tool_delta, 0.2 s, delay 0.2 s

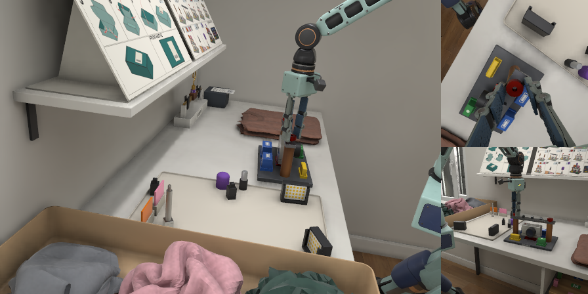R 248 370 1049, 0 100 1, -76 1 -65, 39. Base. Camera 530, 3 38 92, 100 -9 0

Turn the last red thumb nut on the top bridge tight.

R501500501500500479500 B500500500
